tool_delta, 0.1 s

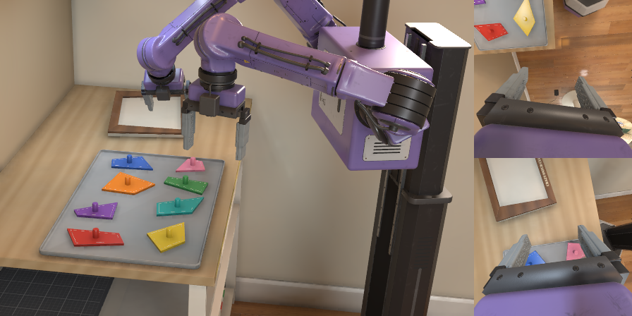R -135 730 1881, 13 82 55, 99 -10 -9, 94. L -11 593 1319, 0 100 0, 94 0 -34, 94. Camera 1685, 2 42 91, 100 -5 0

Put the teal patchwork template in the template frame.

R401515464521496461500 L500500500
